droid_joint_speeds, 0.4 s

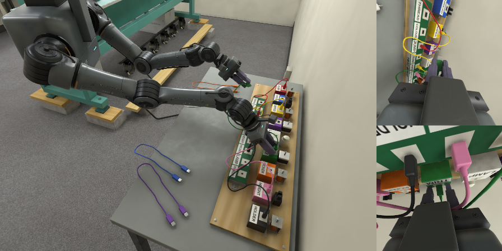R joints 60 -7 22 36 36 -37 151, 825 -346 73, 65 -28 -70, 40 92 1, 33. L joints 45 -15 -17 67 -4 -57 102, 764 -63 188, 77 -34 -54, 54 -10 83, 15. Torso joints 387. Base. Camera 481 -897 734, 2 72 -69, 100 -3 0

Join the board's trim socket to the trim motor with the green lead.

[-0.42, -0.17, -0.29, 0.97, 0.30, -0.47, -0.52, 0.65, 0.00, 0.00, 0.00, 0.00, 0.00, 0.00, 0.00, 1.00, 0.001, 0.000, 0.000, 0.000]
